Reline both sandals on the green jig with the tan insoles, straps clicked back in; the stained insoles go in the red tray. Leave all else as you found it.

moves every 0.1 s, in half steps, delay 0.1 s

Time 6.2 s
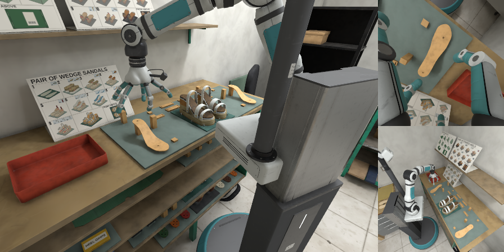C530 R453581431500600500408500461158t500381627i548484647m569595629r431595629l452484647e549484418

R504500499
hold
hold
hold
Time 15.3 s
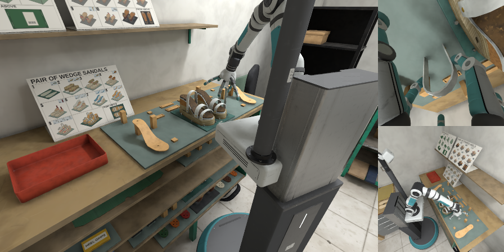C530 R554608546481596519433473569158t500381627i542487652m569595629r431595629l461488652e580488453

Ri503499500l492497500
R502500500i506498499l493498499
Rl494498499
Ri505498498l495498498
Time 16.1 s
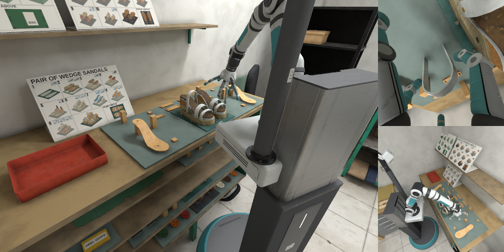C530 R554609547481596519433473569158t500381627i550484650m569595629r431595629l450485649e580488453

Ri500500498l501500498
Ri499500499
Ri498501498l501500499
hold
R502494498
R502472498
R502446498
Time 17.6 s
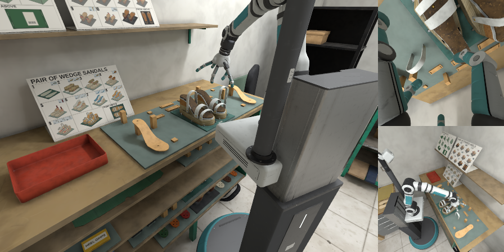C530 R538585534481596519433473569158t500381627i549484647m569595629r431595629l452484647e580481435

R423496437
R423496437
R425496436498498500500
R425498436
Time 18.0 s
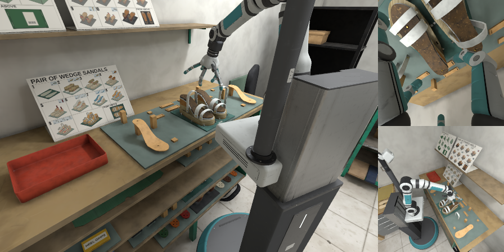C530 R521584519481596519433473569158t500381627i549484647m569595629r431595629l452484647e578480428

R425504438500500500500
R431516443
R455548461498500500500
R482576481
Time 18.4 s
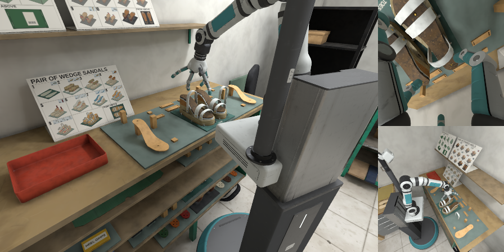C530 R504589506482597519433474569158t500381627i549484647m569595629r431595629l452484647e574480427

R497574495
R502554498
R504528499
hold
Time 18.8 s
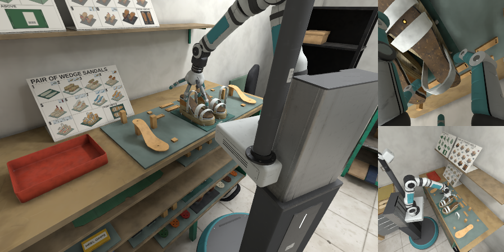C530 R504602505482597518432475569158t500381627i549484647m569595629r431595629l452484647e570482431

hold
hold
Ri491503500l508503500
Ri495501502l505502502
Ri495501502l505502502
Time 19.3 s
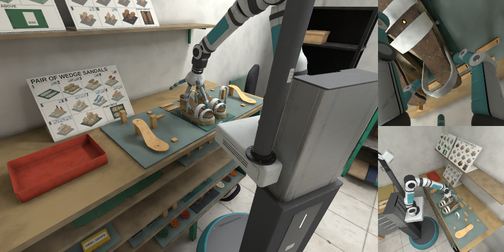C530 R504602505482597518433474569158t500381627i548485647m569595629r431595629l453485647e570482432

Ri495501502l505501502
Ri495502502l505501502
Ri495502502l505501502
Ri495502502l505502502
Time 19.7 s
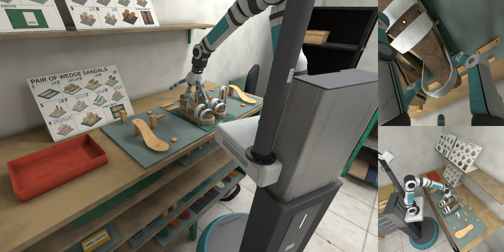C530 R504602505482597518433474569158t500381627i543486649m569595629r431595629l459487649e570482432

Ri495501501
Ri493501501l507501501
Ri492500500l508500500
hold
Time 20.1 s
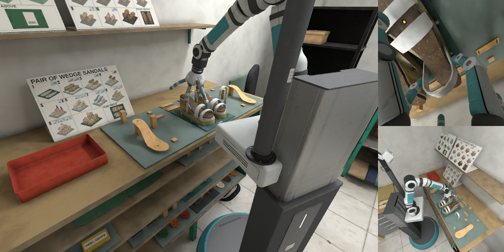C530 R504601505482597518433474569158t500381627i542488652m569595629r431595629l460488652e570482432

hold
R502482500
R502460500
R502434500
R502418498
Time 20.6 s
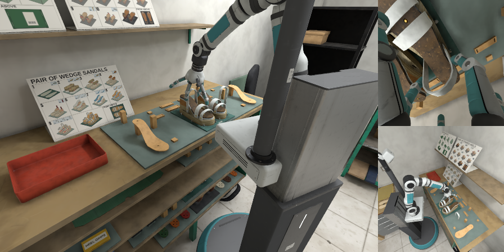C530 R504598505482597518433475569158t500381627i542487652m569595629r431595629l460487653e571481430

R496410489
R482416475
R465450450
R448484429
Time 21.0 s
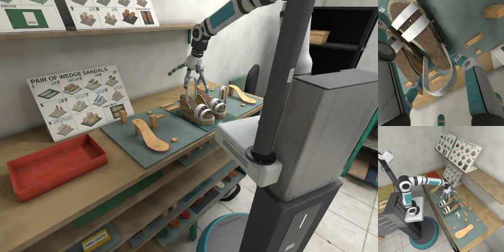C530 R502580503482597518433474569158t500381627i542487653m569595629r431595629l460487653e577479423

R440504419
R440514421
R448534429
R459558441
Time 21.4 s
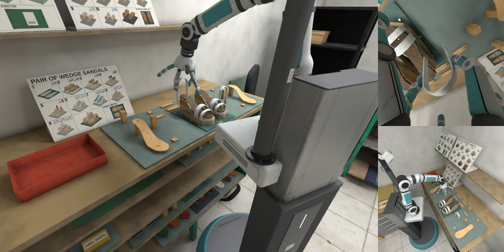C530 R488580484482597519433474569158t500381627i542487653m569595629r431595629l460487653e575479420

R476580462
R490590482
R499578494
R502554498
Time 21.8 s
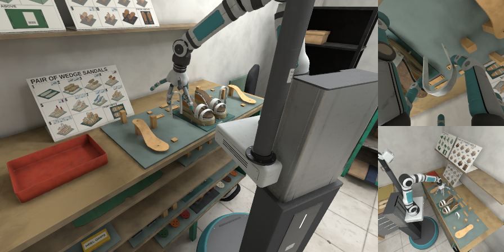C530 R483595477482597518433475569158t500381627i542487653m569595629r431595629l460487653e569480423

R504528499
hold
hold
hold
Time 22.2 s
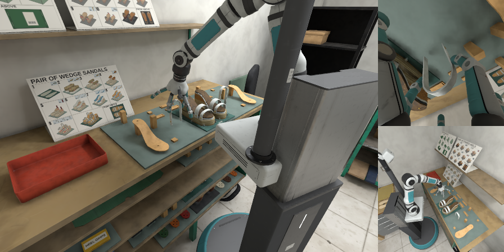C530 R483603477482597518433475569158t500381627i542487653m569595629r431595629l460487653e565482425

hold
R505506497500500502500
R507516496503500503500
R505518497503500503500
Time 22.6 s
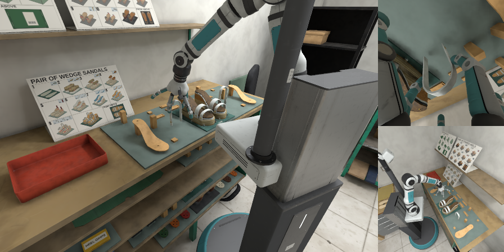C530 R483605477481596519433473569158t500381627i542487653m569595629r431595629l460487653e565482425

R504516499
R502512500
R502508500
hold
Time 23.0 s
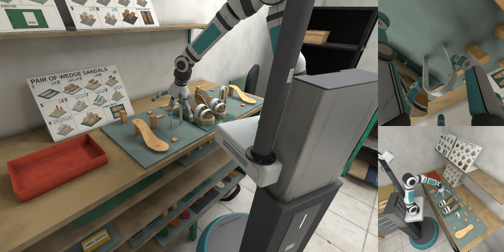C530 R483608477480596519433472569158t500381627i542487653m569595629r431595629l460487653e564482426

R504500499
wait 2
Rt500502502i497499500m499499501r501499501l503499500
Rt500508507i514494501m496494506r504494506l483493501
Rt500518514i537487497m490486512r510486512l459485496
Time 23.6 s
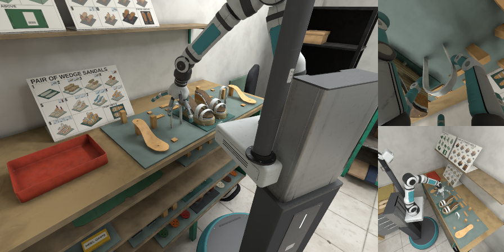C530 R483608477480596519433472569158t500381627i542487653m569595629r431595629l460487653e563482426

R502500500t500524516i557481486m486481515r514481515l438480484
Rt500521513i556482478m488483512r512483512l444483478
hold
Ri518494487l485495488
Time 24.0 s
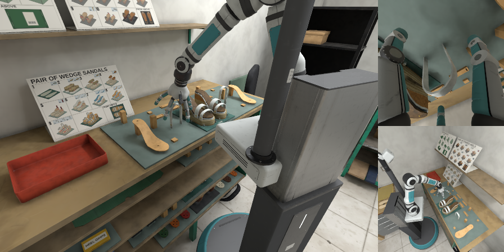C530 R483609477480596519433472569158t500404644i592470644m557578643r443578643l405469643e563482426

Ri507498494l493498494
Ri505499496m499499501r501499501l496499497
R502482500t500504500m497496501r503496501l495498495
R502454500t500507500m495493501r505493501l497499497
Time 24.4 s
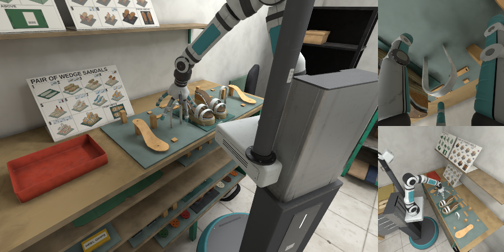C530 R483608477480596519433472569158t500410647i611464631m553573646r447573646l390465632e563482426

R504424499t500510500m494491500r506491500
R504402501500498500500t500511500m494491500r506491500
R506410507502490498500t500509499m494492499r506492499
R507438515503478495500t500507500m494492500r506492500
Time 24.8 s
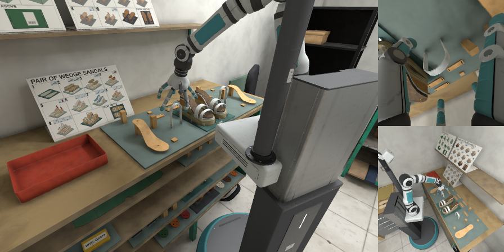C530 R483591477480596519432472568139t500422647i611464631m546563647r454563647l388464630e573479420

R511470522503470493500t500505500m493491500r507491500
R512490526502466491500t500506500m493491500r507491500
R514502526504464491500t500507500m493491500r507491500
R513504524505464493500t500508500m493491500r507491500
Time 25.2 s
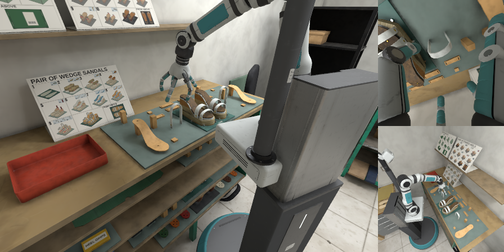C530 R485586482481597517417475549117t500430647i611464631m538552647r462552647l388464629e573479421

R514504526505464493500t500508500m493491500r507491500
R514504526504464491500t500508500m493491500r507491500
R513504524504464491500t500508500m493490500r507490500
R511502524505466493500t500508500m493490500r507490500
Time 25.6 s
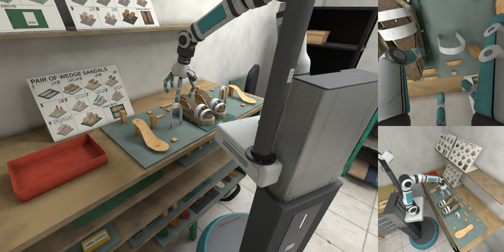C530 R487587487482597515406479527096t500438647i611464631m531543647r469543647l388464629e572480423

R513504524505466493500t500509500m497496500r503496500
R513504524505464493500t500510500m497496500r503496500
R513502524507464492500t500511500
R514502526507466492500t500504500m499499500r501499500
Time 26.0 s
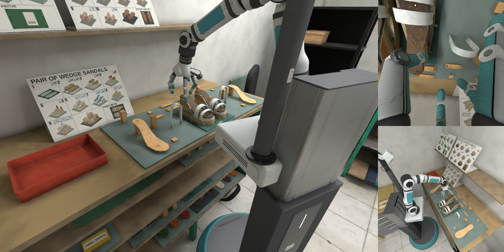C530 R490588493484598514401484496075t500451647i611464631m525535647r475535647l388464629e570481427

R513504524504466491500t500505498i500500499m496494498r504494498l501500501
R513504524504464491500t500501500i501499498m500499500r500499500l500500499
R513504524505464493500t500502500m500499500r500499500
R513504524505466493500t500505499i502499498m498497499r502497499l501500501
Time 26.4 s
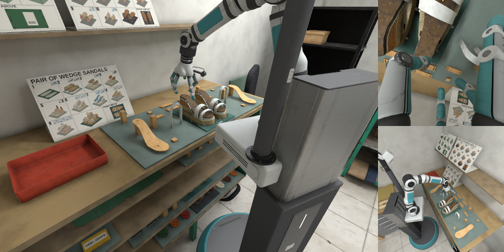C530 R492589498486598513404490473065t500456646i609465632m523532646r477532646l388464630e568481429

R513502524505466493500t500500501i504499496m501501500r499501500l499500499
R513502524505464493500t500499500m500501500r500501500l499500500
R513502524504464491500t500500501m502502501r498502501
R513504524504466491500
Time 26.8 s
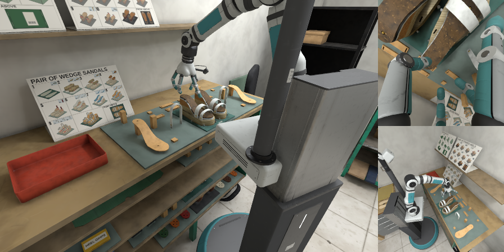C530 R494590503488598513415497448065t500457646i609465633m523532646r477532646l388464629e567482432

R513512524505466493500
R513526522505468493500
R511542514503476495500
R506552507
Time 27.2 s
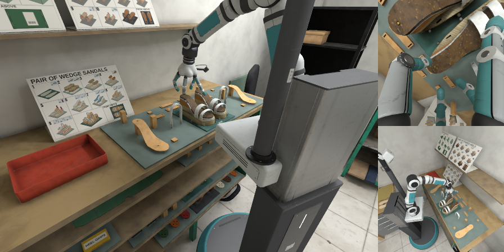C530 R496594509491599513431504428066t500459647i609465633m524533647r476533647l387464629e564484436

R504548501502498500500
R503530497
R503512497
hold
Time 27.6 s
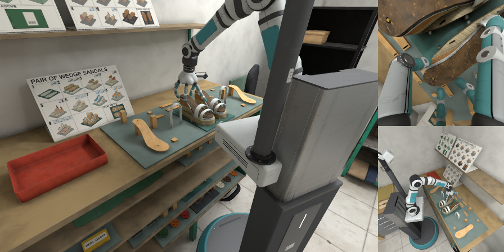C530 R497604510492599514435505424066t500459647i609465633m524533647r476533647l387464629e561486439

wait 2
Rt500503500m497497500r503497500
Rt500505500m496496500r504496500
Rt500505500
Rt500505500m497496500r503496500
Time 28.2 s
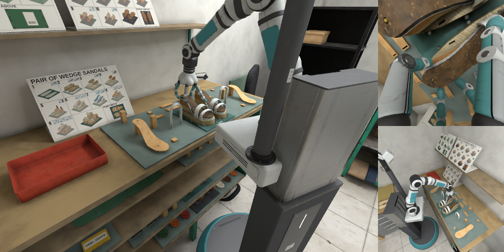C530 R497604510491599514435505424059t500462647i609465633m522530647r478530647l387464629e561486439

Rt500505500m497495500r503496500
Rt500505500m500499500r503496500
Rt500500499r503495500
Rt500499500r503495500
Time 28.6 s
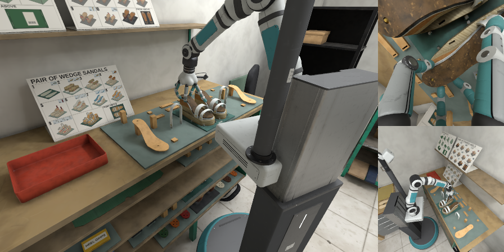C530 R497604510491599514435505424052t500466647i609465633m520528647r481526647l387464629e561486439

Rt500504499m497496499r501498499
Rt500510497i502499498m495493497r503496497l502500502
Rt500515495i499500501m493490496r505493496l506502505
Ri496501504m494490496r505491496l507502506
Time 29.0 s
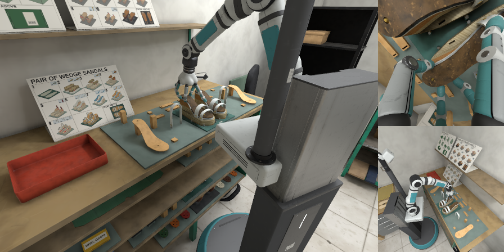C530 R497604510491599514435505424049t500467647i609465633m519528647r483525646l388464630e561486439

Rt500513495i494502505m495490496l506502505
Ri494502505l506502505
R502494500500500502500i495502504m496489496l506502505
R502488498502500502500l506502504
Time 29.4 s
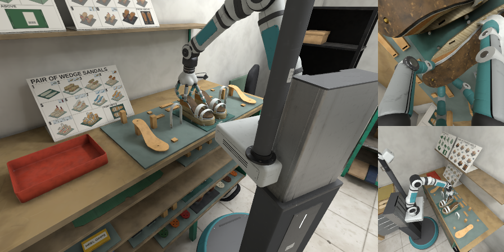C530 R497604510491599514435505424048t500468646i603466637m519528646r483525646l395466636e561486439

R503484497503500503500l505502504
R504484499503500503500
R502488502503500503500r503490496l504501502
R502494500l501500500
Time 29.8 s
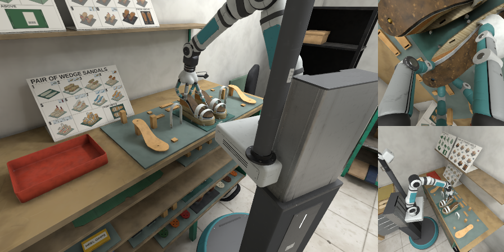C530 R497602510489598516435505425047t500468646i600467640m519527646r484525646l400468640e563485438

hold
Ri499500500r502490496l503501501
hold
Rm497490496l506502503
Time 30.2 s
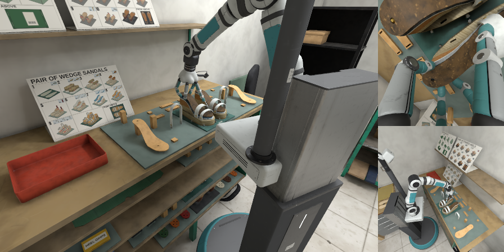C530 R497601510489598516435505425047t500468647i600468640m519527646r484525646l403468641e563485437

Ri496501502l506502503
R503498497i495502503
Ri494502503m497490497r502490497
R504498499
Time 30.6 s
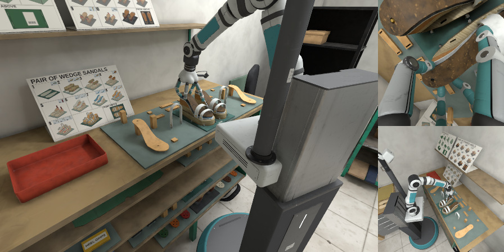C530 R497601510489598516435505425047t500467647i595469642m519527646r483524646l410471645e563485437

Ri496501502
R504498499i496501502m497489497
hold
R500492502502502500500
R497484505
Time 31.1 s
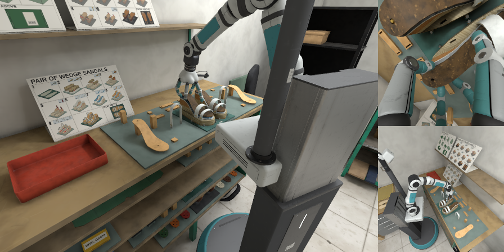C530 R497601510489598516434505425048t500467647i590471645m519527647r483524646l410471645e563485437

R493470508510502508500
R491460508518500517500r501489496
R493454506521500520500
R491454508521500520500
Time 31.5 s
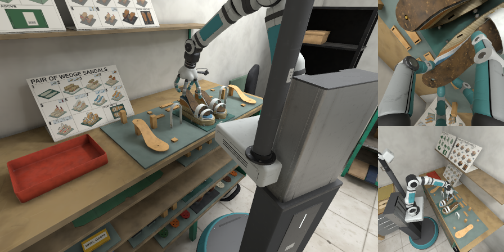C530 R495594512481595525433507426048t500467647i589471645m519527647r483524646l410471645e566483434

R491456506520500518500
R493458504518500517500
R491460508513500514500
R487462515508500507500m498489496
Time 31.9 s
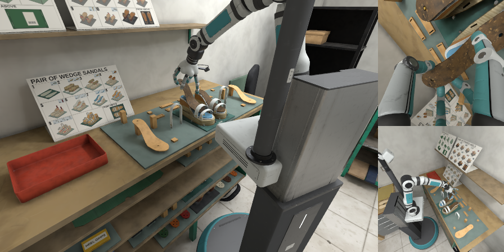C530 R492585514469587538432508427047t500467647i589471645m519527647r482524646l410471645e573480427

R483460524
R477456527498500500500
R466450515492504493500
R454448498487506488500
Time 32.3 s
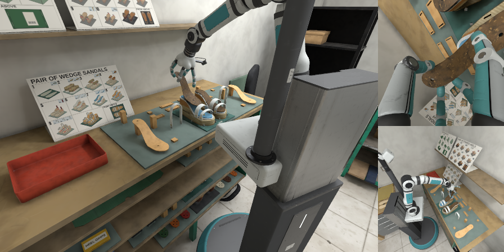C530 R487576519469587538432507427047t500467647i589471645m519526647r482524646l410471645e572480427

R443462463483512485500
R436484432480518484500
R435498416481522486500
R436506413481526490500
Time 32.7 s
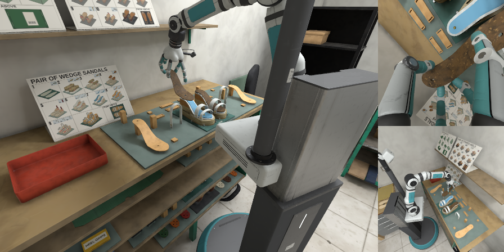C530 R474570508483594529425507434047t500467647i589471645m519526647r482524646l410471645e564483430

R437514415482528492500
R437520417482528494500
R438524419483528496500
R438526419485528497500m499489496r500490497
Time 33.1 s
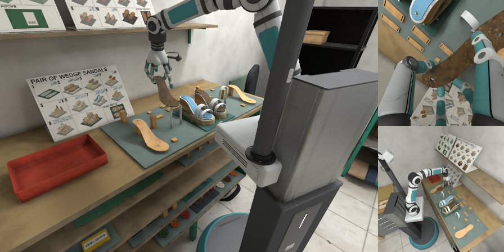C530 R460574489494598519413505451047t500467647i589471645m519526647r482524646l410471645e553487431

R438528419485530497500
R440530419487530499500
R440534419488530501500
R440534421488532503500
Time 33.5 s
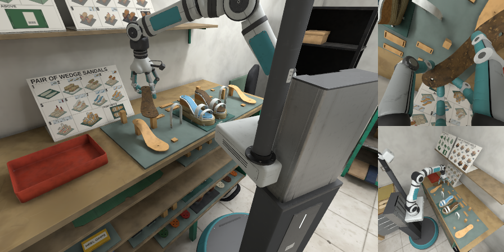C530 R446581471500599510404503472047t500467647i589471645m520526646r482523646l410471645e541493430

R440536421490532502500
R440536421490532502500
R442536420491532504500
R442536422493532506500
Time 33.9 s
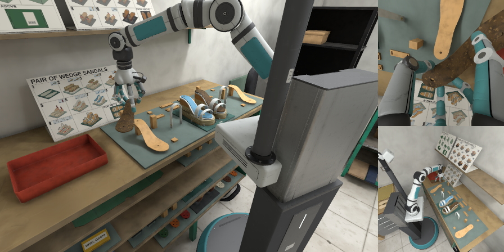C530 R431591451501600502400501499047t500467647i589471645m520526646r482523646l410471645e527502427

R442534420493532506500
R440534419493534506500
R440534419493534506500
R442534420493532506500
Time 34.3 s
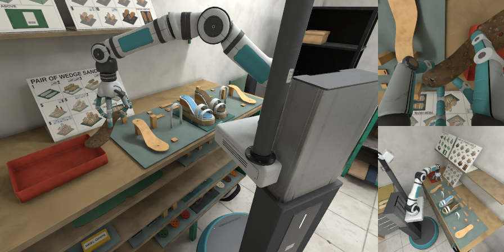C530 R418599434498600498403498525047t500467647i589471645m520526646r482523646l410471645e518511422

R442532420495532505500
R440530419495532507500
R439528417495532507500
R444524420495532507500
